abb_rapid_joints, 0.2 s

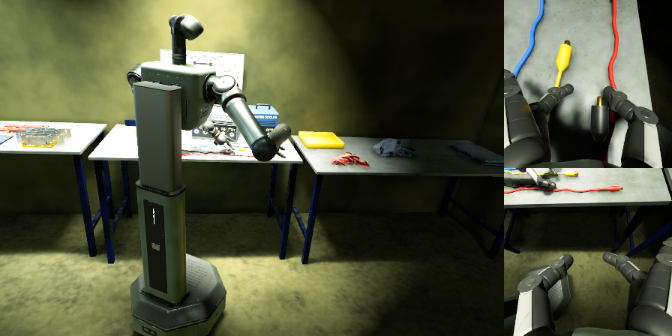R joints -51 45 38 132 -51 -8 139, 376 -344 1003, 60 41 -68, 57 -82 1, 43, tips 0 -31 144, 23 101 131, 0 30 146, -23 100 131. L joints 26 16 -36 77 -44 -28 113, 617 -21 876, 40 -60 -70, -86 -51 -6, 43, tips 0 32 145, 23 -101 131, 0 -29 147, -23 -101 131. Torso joints 866. Base. Camera -1228 -899 1669, 85 34 -41, 40 -92 7
T_ROB_R: MoveAbsJ [-50.8,44.7,38.2,131.9,-51.2,-7.9,139.2], vmax, fine, tool0;
T_ROB_R: g_MoveTo 42.9;
T_ROB_R: Set_thumb [0.0,-31.0,144.5];
T_ROB_R: Set_index [23.0,101.0,130.7];
T_ROB_R: Set_middle [0.0,29.6,146.1];
T_ROB_R: Set_ring [-23.0,100.2,131.3];
T_ROB_L: MoveAbsJ [26.3,16.1,-36.2,76.8,-43.7,-28.1,112.9], vmax, fine, tool0;
T_ROB_L: g_MoveTo 43.1;
T_ROB_L: Set_thumb [0.0,31.8,144.8];
T_ROB_L: Set_index [23.0,-100.5,131.1];
T_ROB_L: Set_middle [0.0,-29.0,146.6];
T_ROB_L: Set_ring [-23.0,-100.5,131.1];
Set_torso [865.8];
Set_base [0.0,0.0,0.0];

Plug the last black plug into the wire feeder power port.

T_ROB_R: MoveAbsJ [-50.8,44.7,38.2,131.8,-51.2,-7.8,139.2], vmax, fine, tool0;
T_ROB_R: g_MoveTo 43.1;
T_ROB_R: Set_thumb [0.0,-31.1,144.4];
T_ROB_R: Set_index [23.0,103.2,128.5];
T_ROB_R: Set_ring [-23.0,103.4,128.2];
T_ROB_L: MoveAbsJ [24.6,16.5,-36.4,78.7,-42.7,-28.8,112.8], vmax, fine, tool0;
T_ROB_L: Set_thumb [0.0,31.8,144.9];
T_ROB_L: Set_index [23.0,-103.2,128.4];
T_ROB_L: Set_middle [0.0,-29.1,146.8];
T_ROB_L: Set_ring [-23.0,-103.2,128.4];
Set_base [-0.1,-0.1,0.0];
